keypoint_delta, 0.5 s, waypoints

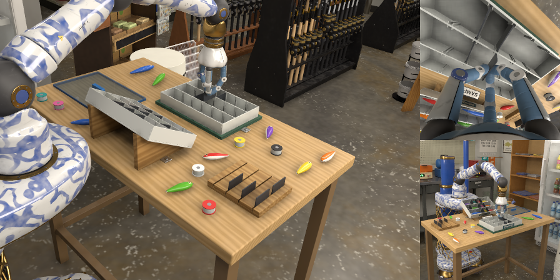R 37 570 1199, 0 100 0, 73 0 -68, 0, tips 0 -10 146, 6 4 145, -6 4 146. Base. Camera 647, 3 53 85, 100 -6 0

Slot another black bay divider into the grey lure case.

R499530501501501501501501501t500510495i489493493m512493492 B500500500
